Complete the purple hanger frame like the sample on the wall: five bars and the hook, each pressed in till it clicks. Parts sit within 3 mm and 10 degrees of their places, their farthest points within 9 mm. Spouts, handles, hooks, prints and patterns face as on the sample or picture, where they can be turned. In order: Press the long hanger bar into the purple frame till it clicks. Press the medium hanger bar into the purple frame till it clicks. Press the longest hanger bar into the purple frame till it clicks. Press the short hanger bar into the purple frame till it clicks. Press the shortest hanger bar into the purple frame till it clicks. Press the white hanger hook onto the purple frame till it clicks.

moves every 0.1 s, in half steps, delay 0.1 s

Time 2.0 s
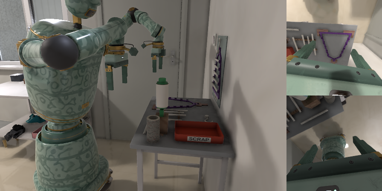C516 R473547449500600500464501407110e444507384 L520548544501600500535500594110e484466601

hold
R498494499e496486499 L498494499e497488495
R498480501e487460501 L498480501e489466489
R496464501501500498500e481436503 L498464501e484446483
R496454501499500498500e476426506 L496452501499500498500e480438482
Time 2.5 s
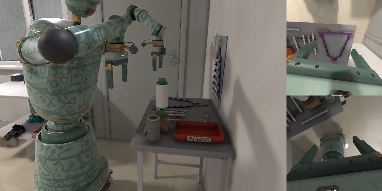C516 R473543449501600500464501407110e441499384 L520544544501600500535500594110e481460598

R498446501e475422508 L496444501e479438486
R498450501e477430508 L498450501e487446488
R498456499e480440507 L499458502e493452488
R500460500e481446507 L500460500e492454490
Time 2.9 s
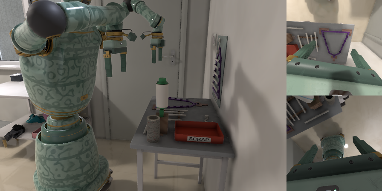C516 R472532449501600500464500407110e436483386 L520533544502600499535500594110e478447596

R500458500e483446508 L498458499e492456490
R500460500e483448508 L500460500e494458492
R500460500e483448508 L500460500e496458493
R500460500e483446510 L500460500e496458491
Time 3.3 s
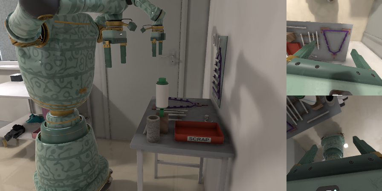C516 R473523449501600500464500407110e433472388 L520524544502600499535500594110e476438594

R500464500e485448509 L500464500500500500500e499460489
R500474500502500501500e487456509 L500476500e503466490
R500490500501500502500e493474504 L501490498
Re498490501 L501498498502500501500
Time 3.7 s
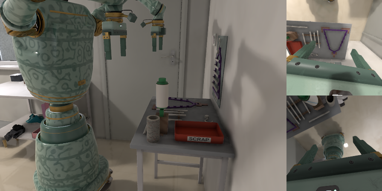C516 R473518449500600501464501407110e430463390 L520519544501600499535500594110e477431592

hold
hold
L498496501498500499500
hold
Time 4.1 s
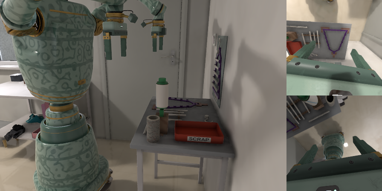C516 R473518449500600501464501407110e430462390 L520519544501600500535500594110e477431592

R500498500 B501501496
B502502487
B504503476
B507504465
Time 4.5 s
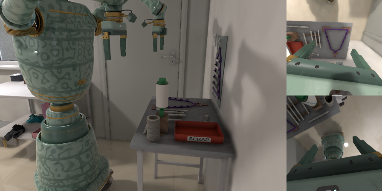C516 R472518446500600500460501408110e427462389 L523519539501600499539500592110e481431589

B509505456
B511506448
B512507439
B513508432
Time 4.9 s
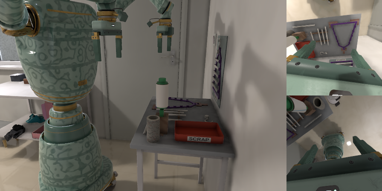C516 R465518433500600500447501416110e412462384 L530519518501600499553500585110e497431573

B514509428
B516509424
B516509423
B516509422
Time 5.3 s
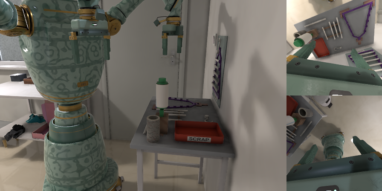C516 R453518417501600500429501430110e390462382 L535519485501600499571500571110e515431547

B515509422
B515509424
B514508430
B513508435
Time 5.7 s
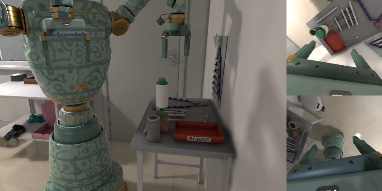C516 R436518405501600500415501448110e367462385 L532519452501600499585500553110e526431516

B512507442
B510506449
B508505459
B506504468
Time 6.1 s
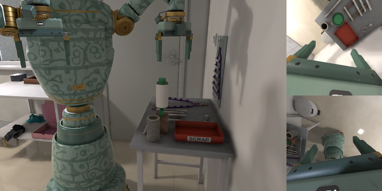C516 R424518398501600500408501462110e352462389 L526519430500600499592500539110e530431495

B504503479
B502501490
hold
hold
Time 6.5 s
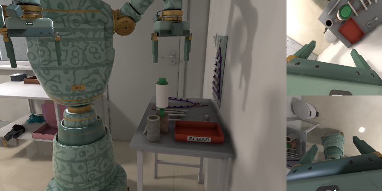C516 R420518397501600500406501466110e348462391 L523519425500600499594500535110e531431489

hold
hold
L508508508500506500460e516514510
L520518520500514500460e527526522
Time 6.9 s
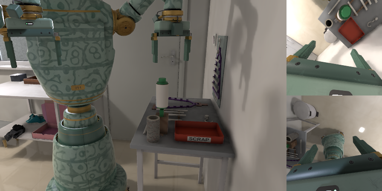C516 R420518397501600500406501466110e348462391 L524519425500600499594500533108e532432490

L538538537500526500460
L550554555500540500460
L548566569500552500460
L540570575500560500482
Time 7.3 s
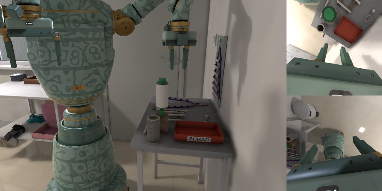C516 R420518397501600500406501466110e348462391 L534531436500600499600500505029e542443501

L530570574500562500500
L520568574500562500500
L512564571501562498500
L508562570501562498500
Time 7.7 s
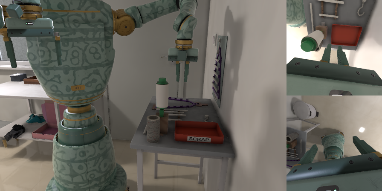C516 R420518397501600500406501466110e348462391 L539546452500600499591500460020e549461518

L504562569500564500500e500554562
L500562568500564500500e492502539
L500560570501562498500
L499562574501562498500
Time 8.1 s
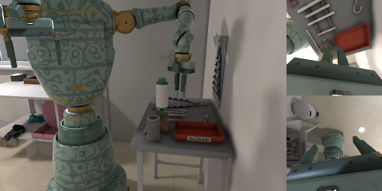C516 R420518397501600500406501466110e348462391 L539560467500600499562500421020e548466528

L500562577500562500500
L502564579500562500500
L501566583501562498500
L500568585501562498500
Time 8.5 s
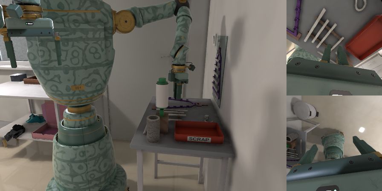C516 R420518397501600500406501466110e348462391 L540575484500600499520499402020e547464530

L500568585500556500500
L502560579500546500500
L501544560500532500500
L500526537501518498500
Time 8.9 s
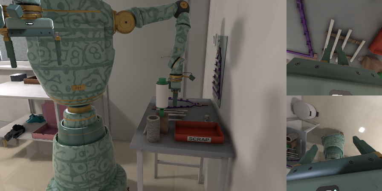C516 R420518397501600500406501466110e348462391 L540588500500600499484499401020e548467530

L499512518501508498500
hold
hold
hold
hold
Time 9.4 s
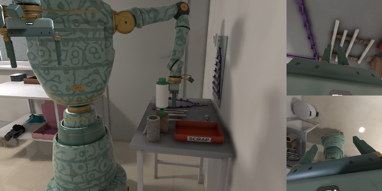C516 R420518397501600500406501466110e348462391 L540589503500600500481500402020e548468531

L497504503
L492512506
L489524510500498500500
L489534510
L492530506500498500500
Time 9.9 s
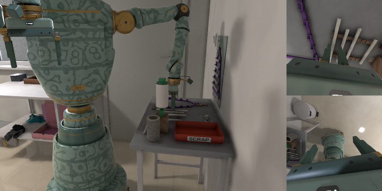C516 R420518397501600500406501466110e348462391 L539593504500600500482500402020e548473531

L496520501
hold
L500502500
hold
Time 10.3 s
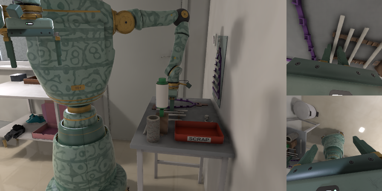C516 R420518397501600500406501466110e348462391 L538597504500600500482500402020e549476532

L499500502500500500480
hold
hold
L500498500
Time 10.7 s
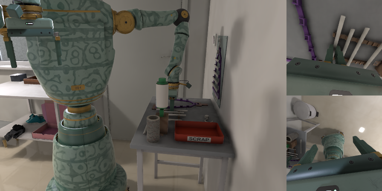C516 R420518397501600500406501466110e348462391 L538597504500600500482500402008e549476532

L500490500
L500474500
L500462500
L500458500
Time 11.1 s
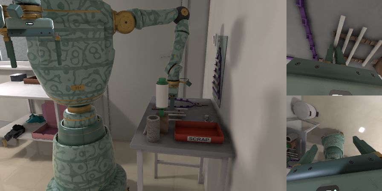C516 R420518397501600500406501466110e348462391 L538593504500600500482500402008e548471531

L498468499
L498486501
hold
hold
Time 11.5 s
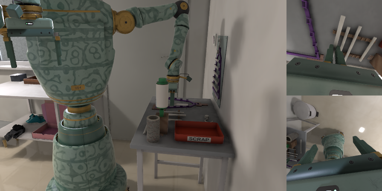C516 R420518397501600500406501466110e348462391 L538588504500600500482500402008e547467531

L500500500
L499498504500504500500
L501494513500510500500
L502494525500520500500
L500494537500534500500
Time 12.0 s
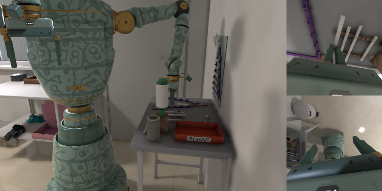C516 R420518397501600500406501466110e348462391 L538588506500600500477500403008e547465530

L500496546500546500500
L500498548500554500500
L500498548500556500500
L500498546499556502500
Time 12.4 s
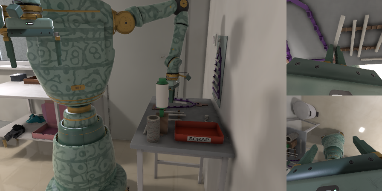C516 R420518397501600500406501466110e348462391 L538587516500600500444500417008e546462530

L503500544500558500500
L503502544500558500500
L501502542500556500500
L501504544500556500500
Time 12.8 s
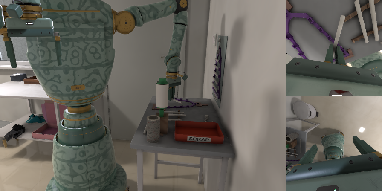C516 R420518397501600500406501466110e348462391 L539588526500600500414500449008e546461532

L500508546500558500500
L500510546500558500500
L500514546498556499500
L501518542498550499500
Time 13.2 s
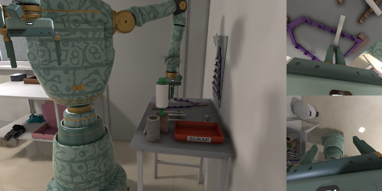C516 R420518397501600500406501466110e348462391 L539589535500600500400500491008e544463536

L501518535500538500500
L499514527502526501500
L500508516500514500500e496508514
L500502506e494502513
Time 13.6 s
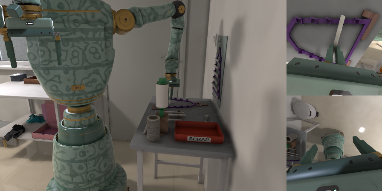C516 R420518397501600500406501466110e348462391 L539593542499600500401499517008e544466540

L499500502500500500500
hold
hold
L498506501
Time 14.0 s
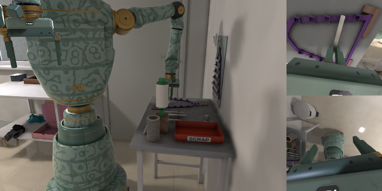C516 R420518397501600500406501466110e348462391 L539593543499600500402499518008e544466541

L498514501500502500500
L499516502
L500514500
L500510500
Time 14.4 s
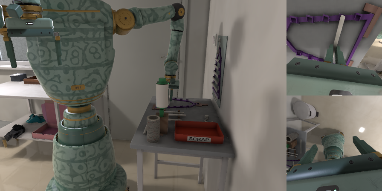C516 R420518397501600500406501466110e348462391 L539596543499600500402499518008e544469540

L499510502
L500510500
L500510500
L498510499
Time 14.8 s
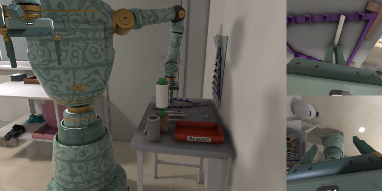C516 R420518397501600500406501466110e348462391 L539598543500600501402499518008e545471540

L500514500
hold
hold
hold
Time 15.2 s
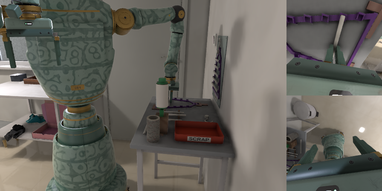C516 R420518397501600500406501466110e348462391 L539598543500600501402500518008e545471540

hold
L501506498
L501498498
L501496498
L498496499
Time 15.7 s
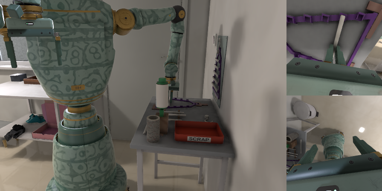C516 R421518397501600500406501466110e348462391 L539598543499600500402499518008e545471540

hold
hold
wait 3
L499496502
hold
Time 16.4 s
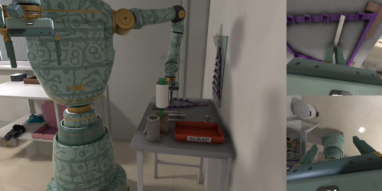C516 R420518397501600500406501466110e348462391 L539598543499600500402499518008e544471540

hold
hold
L500502500
L500504500500500500518
hold
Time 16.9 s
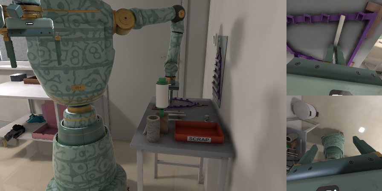C516 R420518397501600500406501466110e348462391 L539598543499600500402499518008e545471540

hold
hold
hold
L499488498
L498474491500496500500
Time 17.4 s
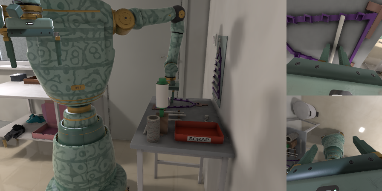C516 R420518397501600500406501466110e348462391 L539598543499600500402499518026e544470540

L498462470500480500500
L495456447500462500500
L494466436500450500500
L496478431500442500500
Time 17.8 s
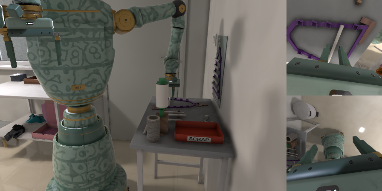C516 R420518397501600500406501466110e348462391 L538590535499600500400499499026e545462534

L494486430500440500500
L495492434500440500500e505500481
L496496437500440500500e505504489
L496498439500440500500
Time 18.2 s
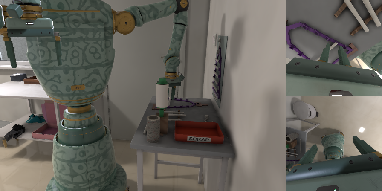C516 R420518397501600500406501466110e348462391 L537587520500600500411500455026e547461529

L494498438500438500500
L496500439500440500500
L497500435500440500500
L495502432500442500500
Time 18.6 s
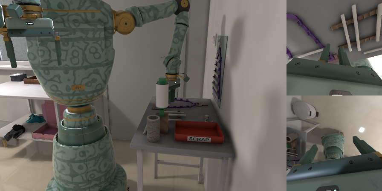C516 R420518397501600500406501466110e348462391 L536587506500600500440500420026e548465528

L493506432500446500500
L495508434500452500500
L497510450500466500500
L499510467500480500500
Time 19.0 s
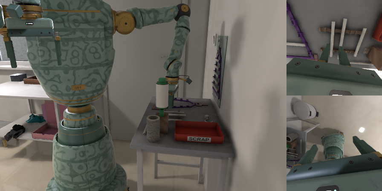C516 R420518397501600500406501466110e348462391 L535589492499600500475500403026e549474529

L498506483500490500500
hold
hold
hold
